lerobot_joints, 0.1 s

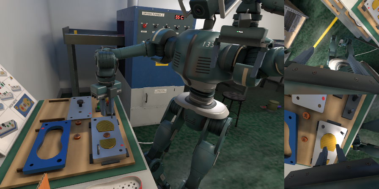R joints 73 39 -73 105 -101 99 -30, 447 -156 106, 0 0 -100, -100 -4 0, 28. L joints 122 56 -69 136 -42 106 -89, 215 192 334, 0 0 -100, 0 -100 0, 110. Torso joints 385. Base. Camera 772 347 444, -66 -63 -40, -71 70 6
{"right_j1.pos": 72.9, "right_j2.pos": 39.3, "right_j3.pos": -72.5, "right_j4.pos": 104.7, "right_j5.pos": -101.1, "right_j6.pos": 99.2, "right_j7.pos": -29.8, "right_grip.pos": 25, "left_j1.pos": 121.7, "left_j2.pos": 56.3, "left_j3.pos": -68.8, "left_j4.pos": 136.2, "left_j5.pos": -41.5, "left_j6.pos": 106.4, "left_j7.pos": -89.1, "left_grip.pos": 100, "t1.pos": 385.3, "forward.pos": 0.0, "left.pos": 0.0, "turn_left.pos": 0.0}

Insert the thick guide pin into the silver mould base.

{"right_j1.pos": 70.8, "right_j2.pos": 49.5, "right_j3.pos": -71.1, "right_j4.pos": 113.8, "right_j5.pos": -99.4, "right_j6.pos": 98.6, "right_j7.pos": -30.8, "right_grip.pos": 25, "left_j1.pos": 121.7, "left_j2.pos": 56.3, "left_j3.pos": -68.8, "left_j4.pos": 136.2, "left_j5.pos": -41.6, "left_j6.pos": 106.4, "left_j7.pos": -89.1, "left_grip.pos": 100, "t1.pos": 385.3, "forward.pos": 0.0, "left.pos": 0.0, "turn_left.pos": 0.0}
